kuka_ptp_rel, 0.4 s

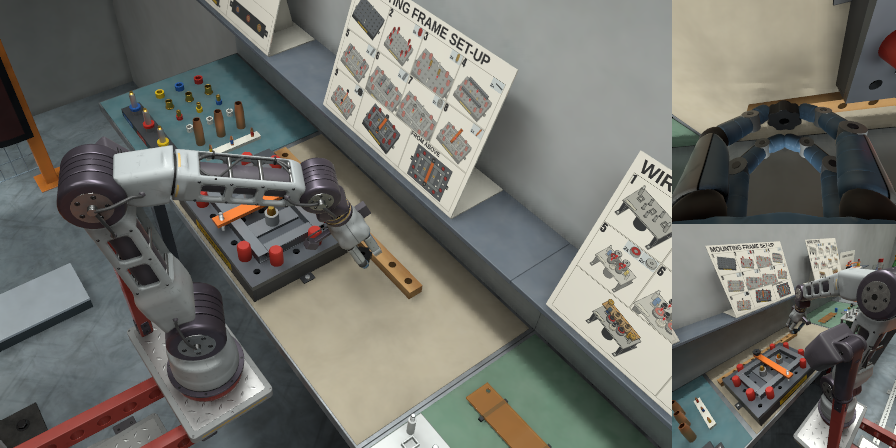R joints 24 -19 126 6 49 -107, 668 -131 110, 41 -9 -91, 18 98 -1, 28, tips 18 -21 146, 18 23 147, -18 5 141, -18 -5 141. Torso joints 178. Base. Camera 86 -825 1161, 40 55 -73, 81 -59 0

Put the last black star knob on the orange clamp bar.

PTP_REL {A1 -15.29, A2 -11.04, A3 4.58, A4 -7.31, A5 6.18, A6 18.53}
GRIP(13.2)
